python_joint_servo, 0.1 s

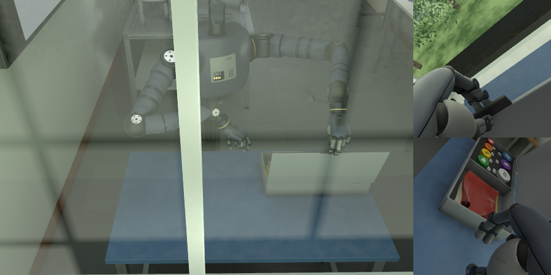R joints 63 46 -88 134 45 -59 33, 356 -39 152, 0 0 -100, 50 87 0, 36, tips 15 21 124, 23 72 126, 7 73 125, -10 40 66, -22 39 60. L joints 99 42 -98 82 84 -53 21, 669 191 296, 0 0 -100, -92 39 0, 7, tips 15 -37 124, 24 -59 125, 6 -60 125, -10 -41 61, -21 -40 55. Torso joints 760. Base. Camera 1601 -699 1272, -74 31 -60, 39 92 -2
right.servo_j([1.099, 0.794, -1.528, 2.347, 0.791, -1.032, 0.584])
right.gripper.move(0.036)
right.move_thumb(0.015, 0.021, 0.124)
right.move_index(0.023, 0.072, 0.126)
right.move_middle(0.007, 0.073, 0.125)
right.move_ring(-0.010, 0.040, 0.066)
right.move_little(-0.022, 0.039, 0.060)
left.servo_j([1.720, 0.726, -1.712, 1.432, 1.468, -0.928, 0.370])
left.gripper.move(0.007)
left.move_thumb(0.015, -0.037, 0.124)
left.move_index(0.024, -0.059, 0.125)
left.move_middle(0.006, -0.060, 0.125)
left.move_ring(-0.010, -0.041, 0.061)
left.move_little(-0.021, -0.040, 0.055)
torso.move(0.760)
base.move(0.000, 0.000, 0.000)

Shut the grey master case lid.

right.servo_j([1.098, 0.793, -1.528, 2.348, 0.790, -1.033, 0.586])
right.move_ring(-0.010, 0.040, 0.065)
right.move_little(-0.021, 0.039, 0.060)
left.servo_j([1.722, 0.766, -1.713, 1.491, 1.436, -0.908, 0.401])
left.gripper.move(0.012)
left.move_thumb(0.015, -0.033, 0.124)
left.move_index(0.024, -0.060, 0.126)
left.move_ring(-0.010, -0.040, 0.065)
left.move_little(-0.021, -0.039, 0.059)
